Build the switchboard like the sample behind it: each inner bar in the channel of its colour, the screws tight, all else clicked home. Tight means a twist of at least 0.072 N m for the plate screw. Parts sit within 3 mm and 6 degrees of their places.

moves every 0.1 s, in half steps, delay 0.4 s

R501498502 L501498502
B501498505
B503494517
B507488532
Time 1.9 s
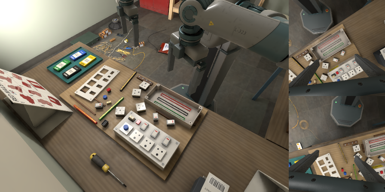C552 R477620438500600500548500412128e459547521 L531616357500600500548500412128e603562315

B510482547
B512478558
B514476565
R501498504 B515475568
L503498503 B514476567
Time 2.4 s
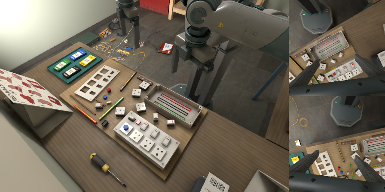C552 R477620432500600500554500416128e455547515 L537616354500600500554500416128e609562317

B513478561
B511481552
B508486539
B505492524
hold
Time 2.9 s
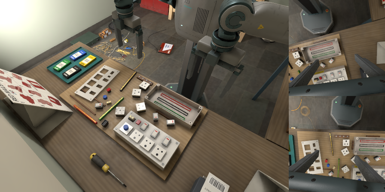C552 R478621410500600500573500432128e437547486 L555616349500600500573500432128e635562330

R503498503
hold
L500498503
hold
hold
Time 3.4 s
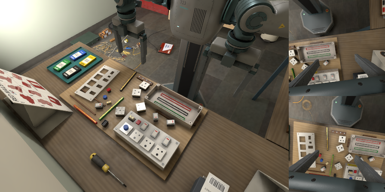C552 R481620400500600500580500440128e431547469 L563616348500600500580500440128e647562340

hold
hold
R498524507500502500500 L491520505500500500460
R495554512500508500500 L477542507500500500460
R484592530500524500500 L444564512500500500460
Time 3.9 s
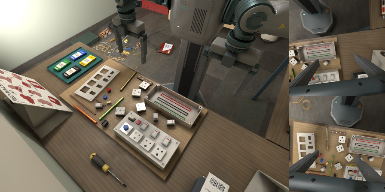C552 R481620401500600500580500440128e431547469 L563616348500600500580500440128e647562339

R471612549500540500500e465550530 L414570517500500500460
R457618572500560500500 L387568522500500500460
R448612590497574500500 L370562528498502501471
R448596596497578500500 L363554529498502501500e352508486
R451578590500574500500 L361550529e349510494
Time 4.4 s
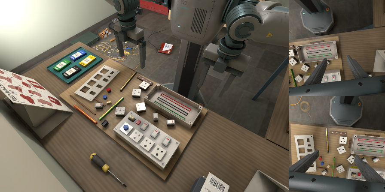C552 R480631403500600501574501433128e429551469 L558624349500600500580500440055e643564338

R462554573500562500500 L358544528e348512502
R472536553500546500500 L355542525e349518509
R484518530500526500500 L355540525e351522518
L355538525e354524527
R500500506 L355536525498502501500e356526535
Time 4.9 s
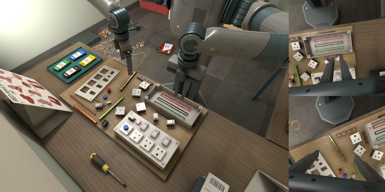C552 R469652421500600500531500405128e420562484 L530637354501600500579499439019e615566333

L355532525e358528544
L355532525e360532553
L355532525e361532563
L355534525
L355534525
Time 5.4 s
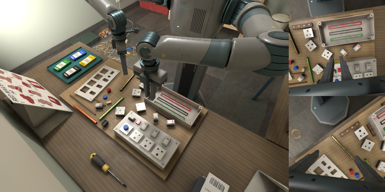C552 R466656426500600500516500401128e417565492 L499645359501600500579499439019e583570338

L358538526
L367542523498502504500
L401558517
L440568510e439554558
L473566502e468542533
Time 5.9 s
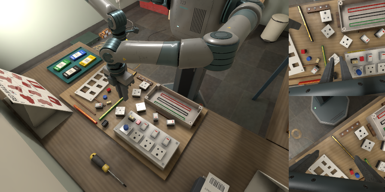C552 R466656426500600500516500401128e417565492 L467653365502600500579499438019e553577351

L493552498
L500530497
L503514500
hold
hold
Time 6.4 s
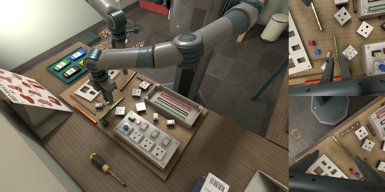C552 R466656426500600500516500401128e417565491 L450666368501600500578499438019e535588367

hold
hold
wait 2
R506496500 L506494500
hold
hold
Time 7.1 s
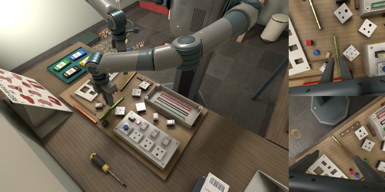C552 R466656426500600500516500401128e417565492 L450669368500600500578500438019e535590367

L506498500
hold
hold
hold
R504498499 L503510500
R503500497 L504522499
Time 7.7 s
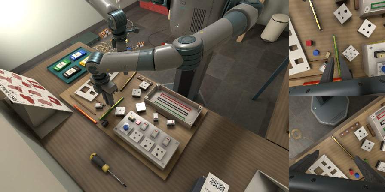C552 R466656426500600500516500401128e417565491 L450669368500600500578500438019e535589367

R503500497501502502500 L503534500
L503538500
L503534500
L504528502
L503516500
L504510502
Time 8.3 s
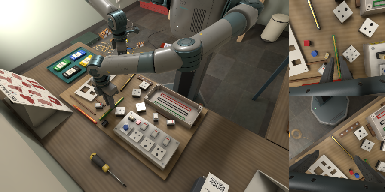C552 R466656426500600500516500401128e418565491 L450673367500600500578500438019e535592367

L503506500
hold
hold
L504498502500500500481
L504498502
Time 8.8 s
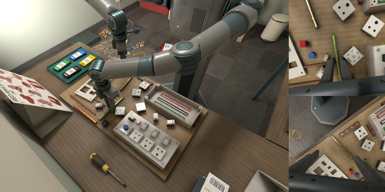C552 R466656426500600500515500401128e418565490 L450678368500600500578500438019e534595367

hold
hold
hold
hold
L503494500
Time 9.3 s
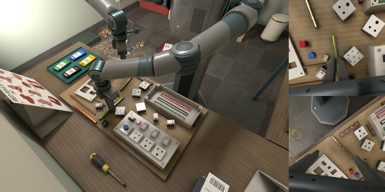C552 R466656426500600500515500401128e418565490 L450679368500600500578500438008e534596367

L503478500
L506456500
L520426499500508500500
L541410499500522500500e535440464
L578420495501544502500
R504498499500500500460 L617444494502564499500
R491504484500504500460 L644466491502580499500
R476510463500512500460e500506482 L659480491502590499500e628480412
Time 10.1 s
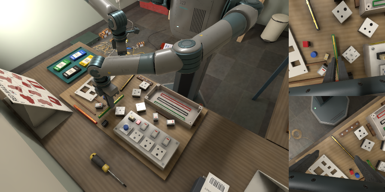C552 R466656426500600500515500401128e418565490 L451671367500600500577500436008e536593366

R449516433498524501460e504510468 L664488493502594499500e635486417
R430518407498534501460e508512451 L666494493503596497500e637492429
R416518388498540501472e511518437 L666500493502596496500e637498439
R409516378498542501500e516522427 L668502492500596497500e637502447
R405514373498544501500e521524418 L665510492500596497500e643508455
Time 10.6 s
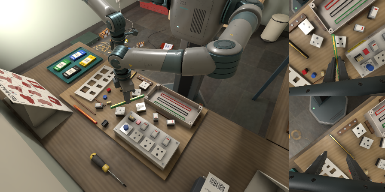C552 R464657422500600500511500401054e418566489 L477661366499600499535500406008e557582348

R404514371498546501500 L664518493502594499500e646514463
R404512371498546501500 L632540494502576499500
R404514371498546501500 L591564498502552499500
R406516377497544503500 L548570500500528497500
R409520383497542503500 L520560501
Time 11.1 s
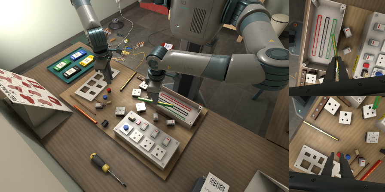C552 R445661398500600501481501402020e420569477 L511662364499600500466499406008e587581335

R418524394497538503500 L507540502
R430528407497532503500
R447534427497526503500 L503506503
R468540457
R486538481500508503500
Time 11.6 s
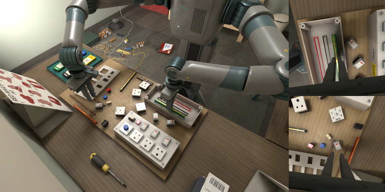C552 R425665371501600501451501413020e428577456 L526674363500600500439500421008e603588331

R496524495
hold
R501500502498500501500
hold
hold
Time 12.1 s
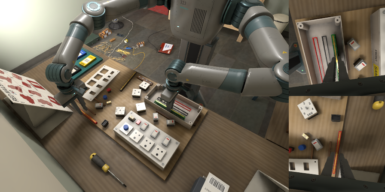C552 R416673359500600501439501421020e438588440 L527676363500600500439500421008e603590331

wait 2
R502496506 L500500503
R501496507 L498500504
hold
R501498504
hold
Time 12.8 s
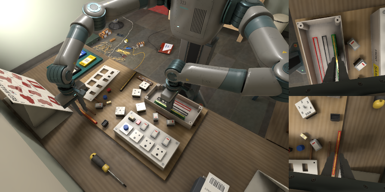C552 R415674359500600500439500421020e439589440 L527676363500600500439500421008e603590331

hold
L501498502
L503500500
L503502500
hold
L501504502
L501504502
L500506503
